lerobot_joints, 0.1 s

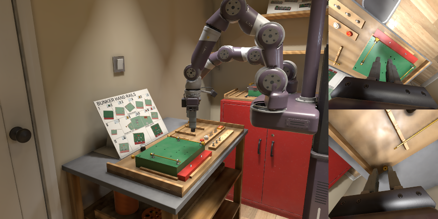R joints 0 60 14 61 -3 42 26, 593 -198 73, 6 -3 -100, 41 91 0, 28. L joints 17 6 33 115 0 26 8, 343 272 180, 0 0 -100, -42 91 0, 20. Torso joints 770. Base. Camera -101 1156 494, 54 -81 -24, -84 -55 -3
{"right_j1.pos": 0.3, "right_j2.pos": 59.8, "right_j3.pos": 14.3, "right_j4.pos": 60.5, "right_j5.pos": -2.6, "right_j6.pos": 41.6, "right_j7.pos": 26.1, "right_grip.pos": 30, "left_j1.pos": 16.5, "left_j2.pos": 5.8, "left_j3.pos": 33.3, "left_j4.pos": 114.8, "left_j5.pos": 0.2, "left_j6.pos": 26.3, "left_j7.pos": 8.2, "left_grip.pos": 21, "t1.pos": 769.7, "forward.pos": 0.0, "left.pos": 0.0, "turn_left.pos": 0.0}

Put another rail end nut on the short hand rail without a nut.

{"right_j1.pos": 0.0, "right_j2.pos": 62.2, "right_j3.pos": 14.2, "right_j4.pos": 58.5, "right_j5.pos": -3.6, "right_j6.pos": 39.9, "right_j7.pos": 27.3, "right_grip.pos": 30, "left_j1.pos": 16.6, "left_j2.pos": 5.7, "left_j3.pos": 33.3, "left_j4.pos": 114.9, "left_j5.pos": 0.2, "left_j6.pos": 26.2, "left_j7.pos": 8.1, "left_grip.pos": 21, "t1.pos": 769.8, "forward.pos": 0.0, "left.pos": 0.1, "turn_left.pos": 0.0}
